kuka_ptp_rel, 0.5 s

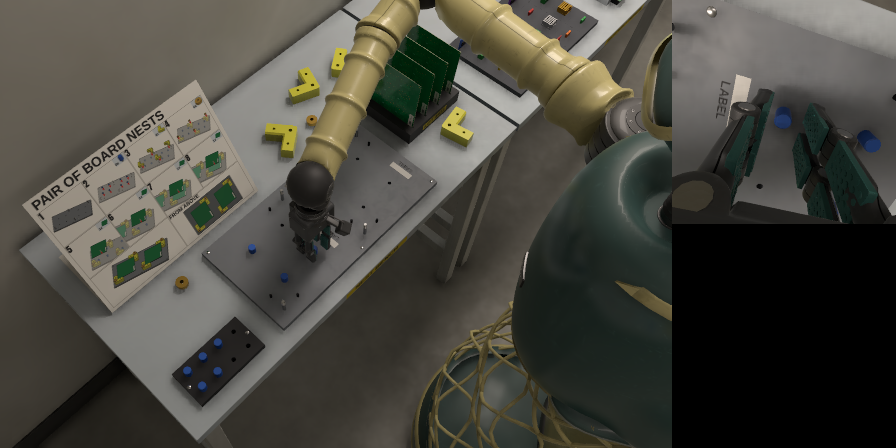R joints 93 39 73 120 -96 -76 109, 604 -71 38, 0 0 -100, 47 88 0, 30. Torso joints 707. Base. Camera 379 590 1317, 13 -49 -86, -97 -26 0

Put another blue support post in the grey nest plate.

PTP_REL {A1 1.01, A2 -8.89, A3 3.30, A4 -7.68, A5 4.38, A6 -2.09, A7 0.58}
SET_torso({t1 -2.4})
